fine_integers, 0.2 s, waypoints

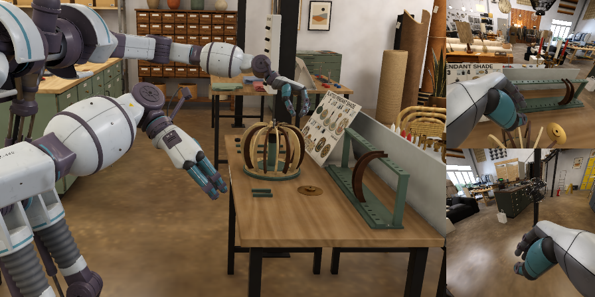R 607 -225 1063, 53 26 -81, 44 -90 0, 15, tips 21 40 154, 33 75 155, 9 75 155. L 738 625 1070, 23 -56 -80, -94 -35 -3, 13, tips 21 -41 153, 33 -75 154, 9 -75 154. Base. Camera 827 -1150 1437, -20 94 -29, 98 22 2
60700,-22528,106278,-27921,-6459,-9046,1472,2134,4019,15352,3342,7517,15485,940,7546,15498,73754,62524,107019,22042,-15501,7627,1336,2106,-4108,15349,3292,-7454,15420,875,-7515,15405,0,0,0

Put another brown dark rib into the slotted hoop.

60697,-22480,106322,-27923,-6463,-9048,1429,2138,3975,15330,3344,7510,15486,943,7549,15503,75899,59725,107011,23380,-14148,8146,1339,2101,-4117,15349,3215,-7447,15419,877,-7519,15403,4,-7,0
